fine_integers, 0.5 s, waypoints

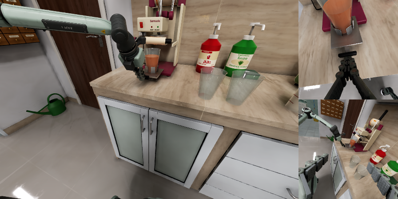R 412 -195 1157, 46 80 -38, 88 -46 10, 116. L 598 250 894, 58 2 -81, 3 -100 0, 0. Camera 150 33 1099, 77 30 -56, 37 -93 0
41200,-19458,115684,-18894,-12279,-13539,11600,59754,25028,89425,-29780,-498,-9578,0

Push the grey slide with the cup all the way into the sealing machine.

41260,-19473,115652,-18891,-12277,-13532,11600,66069,25378,89425,-29709,-490,-9759,0
